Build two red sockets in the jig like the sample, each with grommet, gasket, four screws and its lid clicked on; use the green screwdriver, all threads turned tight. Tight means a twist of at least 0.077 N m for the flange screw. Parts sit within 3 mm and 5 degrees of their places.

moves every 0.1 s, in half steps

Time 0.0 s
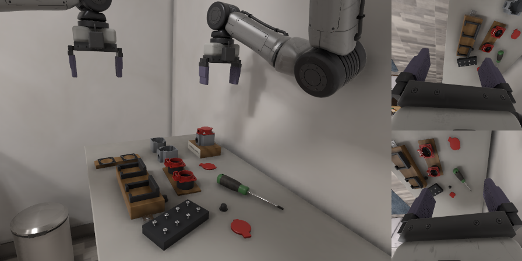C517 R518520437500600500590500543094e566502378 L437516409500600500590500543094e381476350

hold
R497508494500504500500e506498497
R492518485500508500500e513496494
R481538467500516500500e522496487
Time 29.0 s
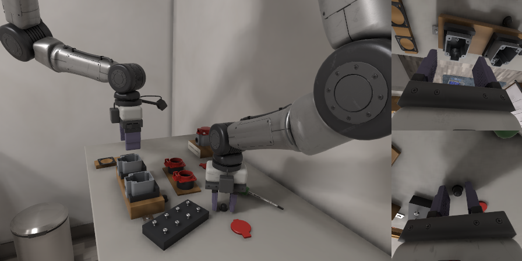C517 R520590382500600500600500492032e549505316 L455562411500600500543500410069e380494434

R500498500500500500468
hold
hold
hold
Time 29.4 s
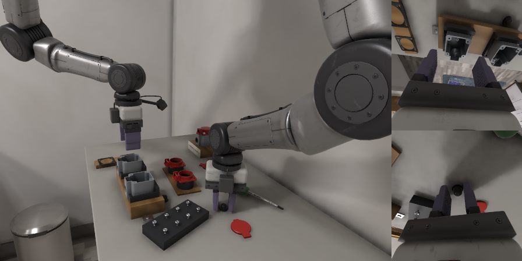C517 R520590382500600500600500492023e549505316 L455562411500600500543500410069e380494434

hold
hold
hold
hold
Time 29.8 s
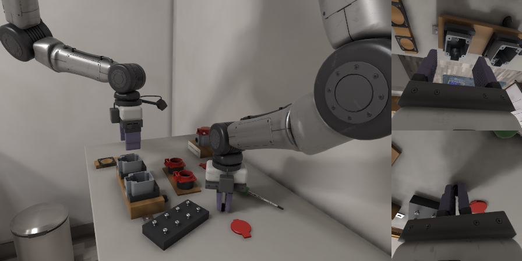C517 R520590382500600500600500492009e549505316 L455562411500600500543500410069e380494434

hold
hold
R500494502500498502500 L510496497503504491500
R496488503499496504500 L521490493505508479465
R485474510498488510500 L539482488508516462500e484494498
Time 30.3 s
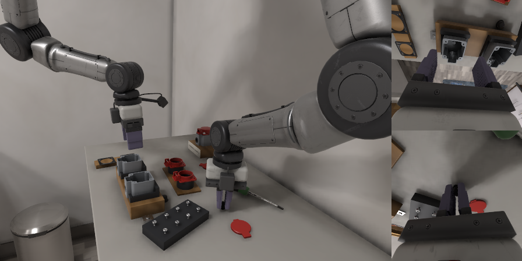C517 R519588383498600499600502494009e549505316 L459560410510599503539499408069e379494434

R469462521497478521500 L550476484513522450500e479492495
R451448538499464536500 L558472483518524443500
R436440546501454548500 L558470483518524443500
R427434554505448558500 L544476485515518455500
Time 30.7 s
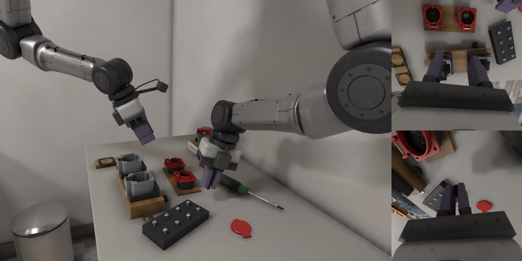C517 R508577390472596495593529521009e555505323 L470555407548587509522498402043e374493431

R422432556510444563500 L527482492512510470500
R418430559518446566500 L514492496506504485500
R420430559522450565500
R427434554523458561500
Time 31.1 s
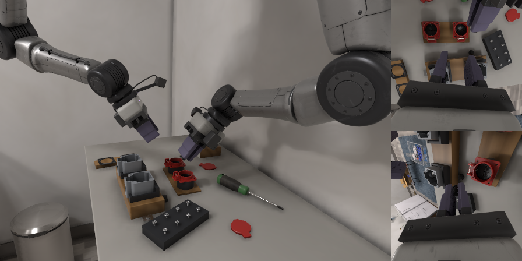C517 R492563402435575488557559556009e559506337 L473553406556582511519500402034e373494429

R438442546524466553500
R454458531520476539500
R473474520514486524500
R487488510506494513500
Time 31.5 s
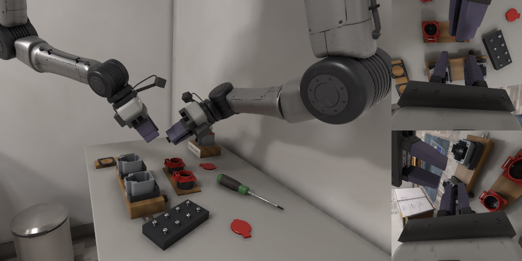C517 R484555408421559485533563571009e557508344 L473553406556582511519500402034e373494429

hold
R500500500
hold
L502500500
L509506503
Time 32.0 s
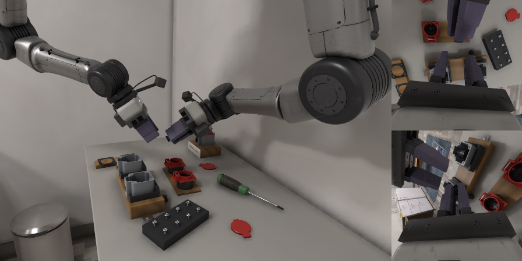C517 R483555408419557485531563571009e556508345 L473553406556582511519500402034e373494429

L519514503
L529522506
L533528507
L527524506
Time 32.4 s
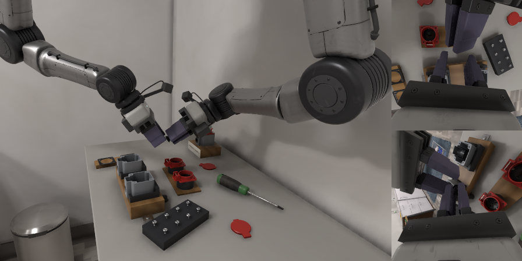C517 R483555408419557485531563571009e556508345 L478557407556582511519500402034e378496428

L517516504
hold
hold
L500500500
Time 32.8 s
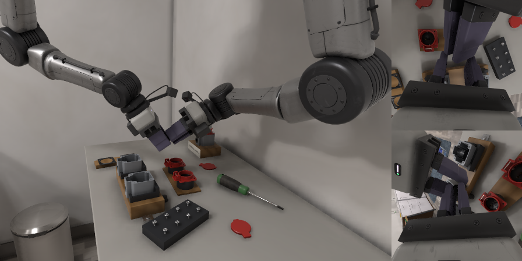C517 R483555408419557485531563571009e556508345 L480560408556582511519500402034e380497428

L500500500500502500496
hold
hold
hold
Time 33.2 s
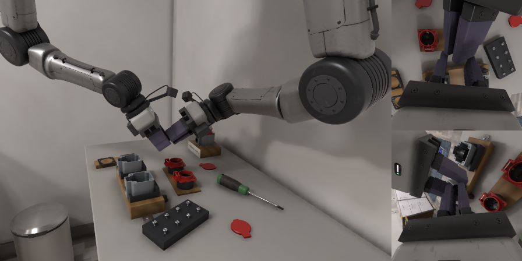C517 R483555408419557485531563571009e556508345 L480560408556582510518500402034e380497429

hold
L500500500500500500496
hold
L500500500500500500496
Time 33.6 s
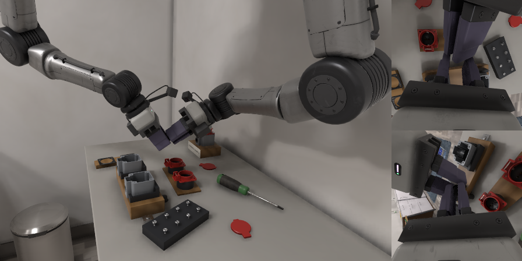C517 R483555408419557485531563571009e556508345 L480560408556582510518500402023e380497429

hold
L500500500500500502496
hold
L500500500500500500496
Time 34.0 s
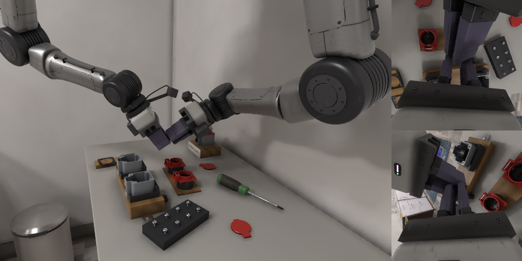C517 R483555408419557485531563571009e556508345 L480560408556582511518500402018e380497429

hold
L500500500500500500496
hold
L500500500500500500506
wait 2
R500500500500500500521 L500500500500500500506
hold
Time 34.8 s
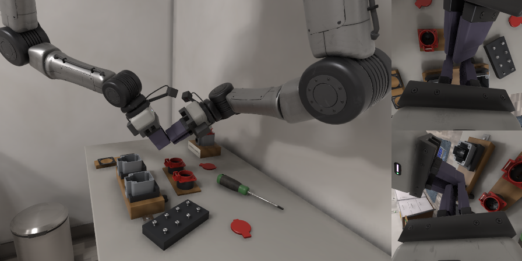C517 R483555408419557485531563571009e556508345 L480560408556582510518500402016e380497429

hold
L500500500502498500506
L500500500500498500506
L500500500500500500500
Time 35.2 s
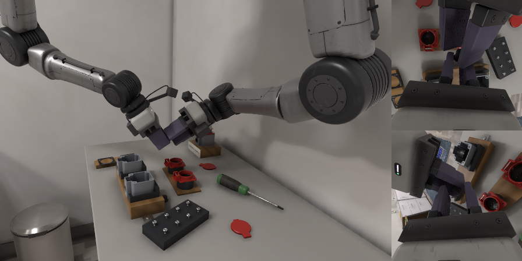C517 R483555408419557485531563571030e556508345 L480560408556582511519500402015e380497428

L498502500
L491504497
L480508491498500502500e490496500
L469512482497498507500e485496496
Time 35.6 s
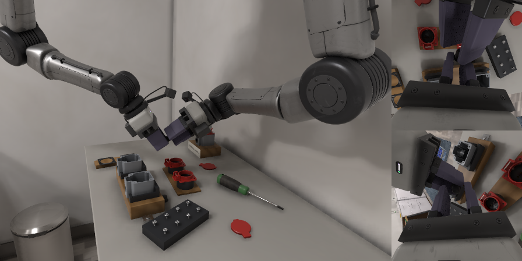C517 R483555408419557485531563571030e556508345 L478560407556583510519500402015e379497428

L454516466494494517500e484502486
L441518444488488528500e488508475
L432518425486484539500e497516466
L428518410483480549500e505524455
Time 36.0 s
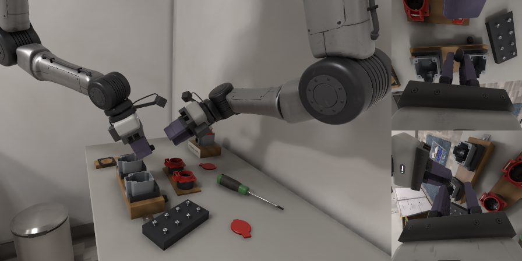C517 R483555408419557485531563571030e556508345 L467564397539592508526497404015e376498424

L431520407483478551500e514530447
R500500500 L436524415487480548500e516528447
L449532433490484540500e517524455
L467542456494490525500
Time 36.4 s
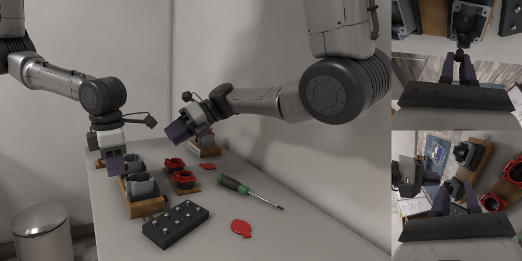C517 R483555408419557485531563571030e556508345 L454569379506600501540499409015e379504413

L482548476498494514500
L493548491499498506500
L500540498
L500530502
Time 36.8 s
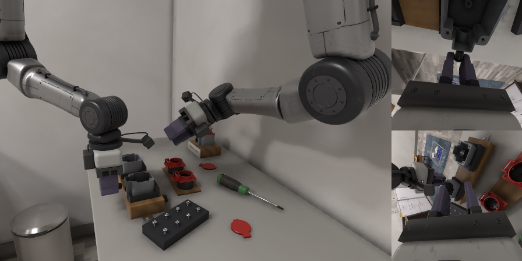C517 R483555408419557485531563571030e556508345 L451578376499600500543501410015e382506409

L500516500
L500506500
L500500500500500500506
L500500500
L500500500500500500506
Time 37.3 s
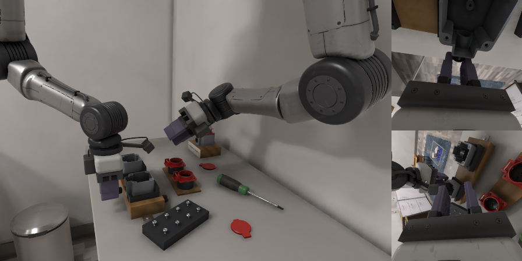C517 R483555409419557485531563571030e556508345 L451581376499600500543500410019e382506409

hold
hold
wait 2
L504500501500500500506
L509500503
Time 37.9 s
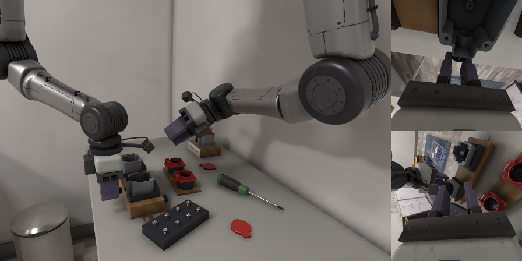C517 R483555409419557485531563571030e556508345 L451581376499600500543500410020e382506409

L511498506
L511498506
L511500506
L511502504
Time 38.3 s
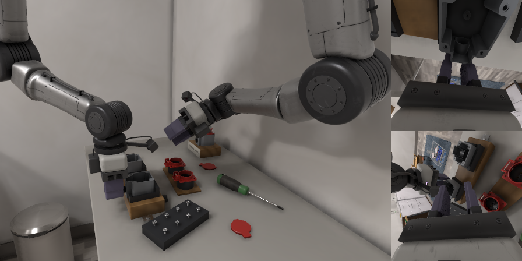C517 R483555409419557485531563571030e556508345 L454581377499600500543500410020e384507409

L509500505
L509500505500498498500
hold
L502500500500500500500
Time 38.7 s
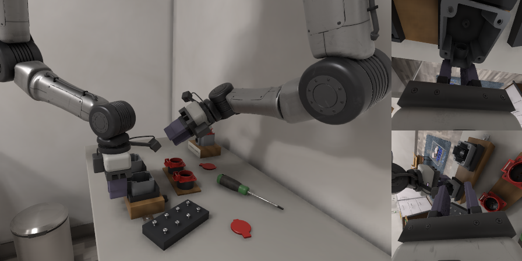C517 R483555409419557485531563571030e556508345 L455581378500600500544500410020e385507409

hold
L500500500
L500500500500500500510
L500500500500500500508
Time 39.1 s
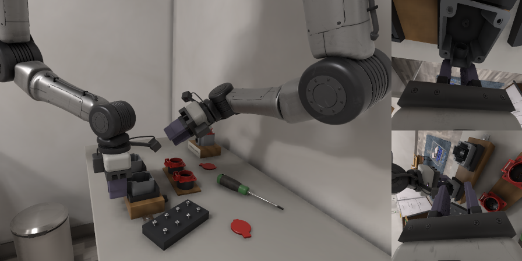C517 R483555409419557485531563571030e556508345 L455581378500600500543500410020e385507409

L500500500
hold
L498500500
L491502497
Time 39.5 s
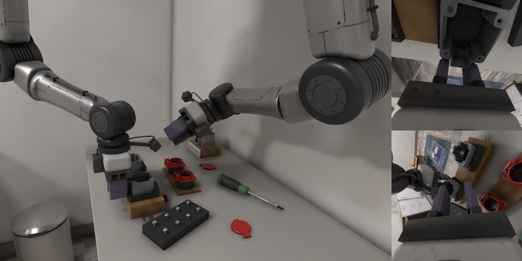C517 R483555409419557485531563571030e556508345 L455581378500600500543500410028e385507409

L487504492
hold
L495502497
hold
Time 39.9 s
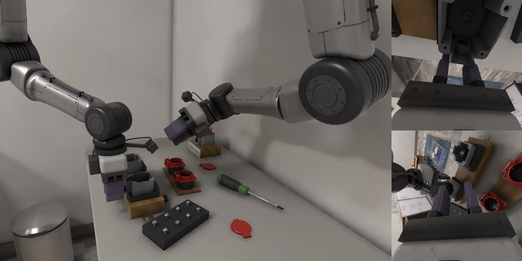C517 R483555408419557485531563571030e556508345 L454581377500600500543500410028e384507409

L498500500500500500485
hold
hold
hold
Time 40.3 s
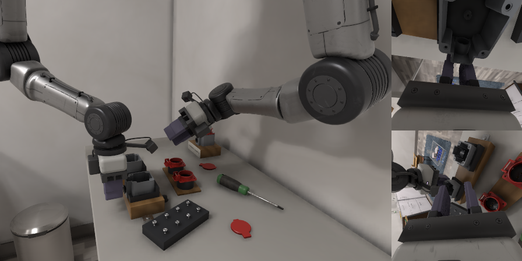C517 R483555409419557485531563571030e556508345 L453581377500600500543500410013e383507409

hold
hold
L502500502
L507500503e509500509
L513500506
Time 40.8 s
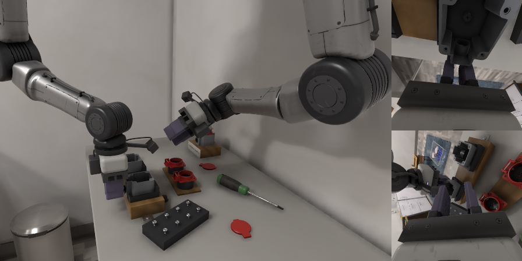C517 R483555408419557485531563571030e556508345 L454581377500600500543500410013e384507409

L515500508
L515500508
L522500511
L528500512
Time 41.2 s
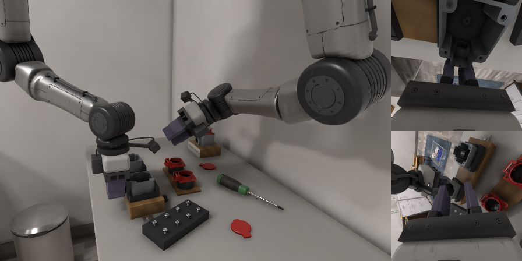C517 R482555408419557485531563571030e556508345 L455581378499600500543500410013e386507410

L533500515
L535500515
hold
L533502515
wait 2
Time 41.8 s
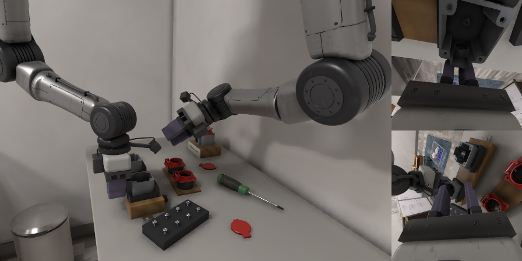C517 R482555408419557485531563571030e556508345 L455581378498600499543500410013e387507410

R517494504 L528500512
R523490505502500498500 L522498509
R531488505505496495500 L511492504
R531492501513492490503 L500480500
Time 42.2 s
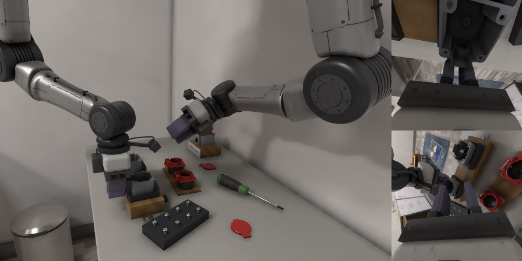C517 R486553409421559485531560573030e558507345 L455580378499600500543500410013e386507410

R521508491525482480500 L487462494
R509526476538470470500 L474448486
R497544466547458461500 L454440475
R492554461551446452500 L445440468e449480498
